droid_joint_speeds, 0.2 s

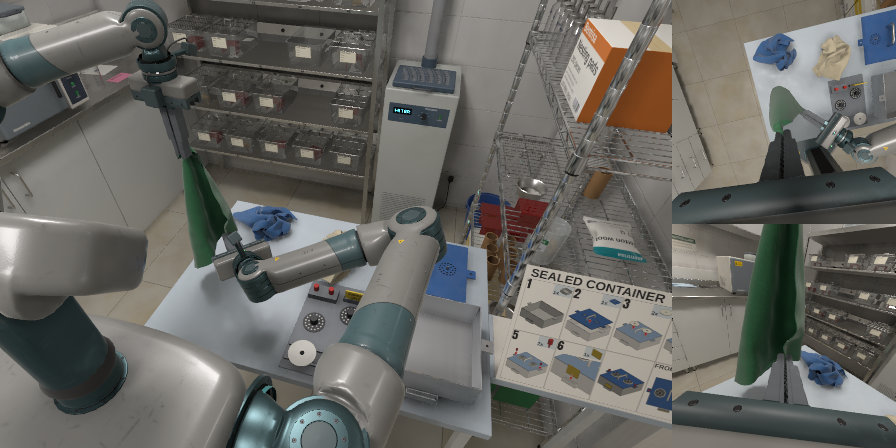R joints 88 13 -113 125 -3 -65 -78, 564 170 201, 66 67 -33, 71 -70 0, 2. L joints 124 40 -96 96 118 -103 -126, 562 230 457, 0 0 -100, -7 -100 0, 3. Torso joints 764. Base. Camera -52 -285 912, 71 19 -68, 27 -96 2

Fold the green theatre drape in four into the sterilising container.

[0.43, 0.28, -0.15, 0.04, 0.45, 0.83, -0.20, 0.98, -0.03, 0.06, -0.01, 0.08, -0.05, 0.02, 0.01, 0.97, 0.000, 0.000, 0.000, 0.00]
